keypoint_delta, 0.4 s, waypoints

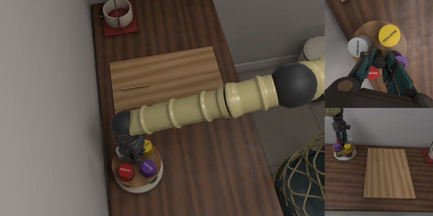R -159 1194 498, 0 100 0, 89 0 -46, 29. Base. Camera 1341, -4 87 50, 100 5 0

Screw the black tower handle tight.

R500499499519501504484501501 B500500500
